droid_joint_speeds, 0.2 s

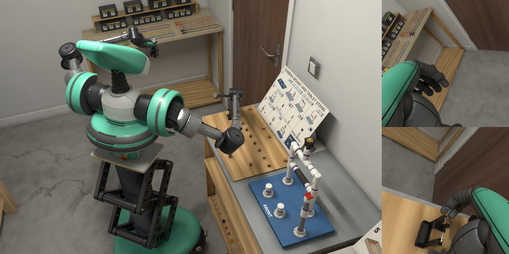R joints 27 52 -25 95 58 -58 -5, 541 -304 61, 1 0 -100, 92 39 1, 60, tips 15 10 124, 24 84 126, 6 84 125, -10 40 66, -21 39 59. L joints 108 52 -90 109 70 -77 59, 534 157 308, 0 0 -100, -100 1 0, 60, tips 15 -9 124, 21 -84 125, 4 -84 125, -13 -85 122, -28 -87 109. Torso joints 287. Base. Camera -900 -800 1298, 66 35 -66, 41 -91 -7

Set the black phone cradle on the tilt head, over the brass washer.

[0.01, -0.01, -0.01, -0.03, 0.00, 0.01, -0.02, 0.38, 0.000, 0.000, 0.000, 0.000, 0.000, 0.000, 0.000, 0.000, 0.000, 0.000, 0.000, 0.000, 0.000, 0.000, 0.000, 0.00, 0.00, 0.00, 0.00, 0.00, 0.00, 0.00, 0.37, 0.000, 0.000, 0.000, 0.000, 0.000, 0.000, 0.000, 0.000, 0.000, 0.000, 0.000, 0.000, 0.000, 0.000, 0.000, 0.000, 0.000, 0.000, 0.00]
